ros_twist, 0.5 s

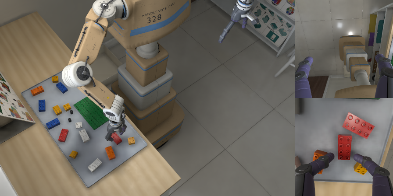R 303 -431 55, 0 0 -100, -2 100 0, 39, tips 0 -28 146, 0 28 147. L 382 142 497, 0 0 -100, 0 -100 0, 126, tips 0 75 146, 0 -74 147. Base. Camera 878 -799 1458, -39 38 -84, 62 78 6

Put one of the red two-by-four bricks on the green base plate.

right_twist: {linear: {x: -0.010, y: 0.002, z: -0.015}, angular: {x: 0.00, y: 0.00, z: 0.00}}
right_gripper: {position: 0.040}
right_thumb: {thumb_x: 0.000, thumb_y: 0.000, thumb_z: 0.000}
right_index: {index_x: 0.000, index_y: 0.000, index_z: 0.000}
left_twist: {linear: {x: 0.002, y: 0.000, z: -0.001}, angular: {x: 0.00, y: 0.00, z: 0.00}}
left_gripper: {position: 0.126}
left_thumb: {thumb_x: 0.000, thumb_y: 0.000, thumb_z: 0.000}
left_index: {index_x: 0.000, index_y: 0.000, index_z: 0.000}
cmd_vel: {linear: {x: 0.000, y: 0.000}, angular: {z: 0.000}}
